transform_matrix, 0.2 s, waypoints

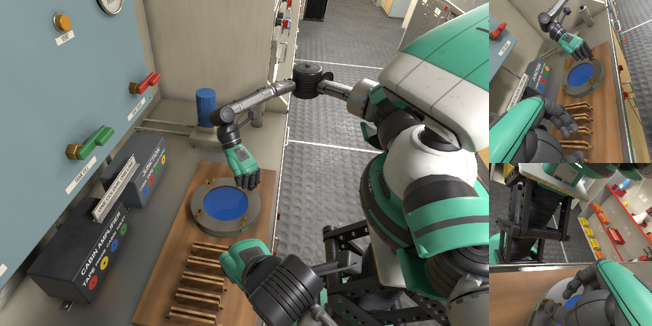R 419 -113 78, 0 0 -100, -73 68 0, 5, tips 39 32 123, 21 62 125, 6 43 74, -10 40 66, -21 39 59. L 364 254 220, 0 0 -100, -46 89 0, 25, tips 15 -27 124, 23 -67 126, 6 -68 125, -10 -40 66, -22 -39 59. Base. Camera 366 493 722, 8 -73 -68, -99 -14 4
right matrix: -0.680 -0.734 -0.004 0.419 -0.734 0.680 0.003 -0.113 0.001 0.005 -1.000 0.078; gripper: 0.005; thumb: 0.039 0.032 0.123; index: 0.021 0.062 0.125; middle: 0.006 0.043 0.074; ring: -0.010 0.040 0.066; little: -0.021 0.039 0.059
left matrix: -0.886 -0.464 -0.002 0.364 -0.464 0.886 0.000 0.254 0.002 0.001 -1.000 0.220; gripper: 0.025; thumb: 0.015 -0.027 0.124; index: 0.023 -0.067 0.126; middle: 0.006 -0.068 0.125; ring: -0.010 -0.040 0.066; little: -0.022 -0.039 0.059
base: 0.000 0.000 0.000

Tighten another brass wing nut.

right matrix: -0.673 -0.739 0.004 0.417 -0.739 0.673 -0.001 -0.114 -0.002 -0.004 -1.000 0.064; gripper: 0.006; index: 0.021 0.062 0.126; middle: 0.006 0.044 0.074
left matrix: -0.886 -0.464 -0.003 0.364 -0.464 0.886 0.000 0.254 0.002 0.001 -1.000 0.220; index: 0.024 -0.067 0.125; ring: -0.010 -0.041 0.065; little: -0.021 -0.039 0.059
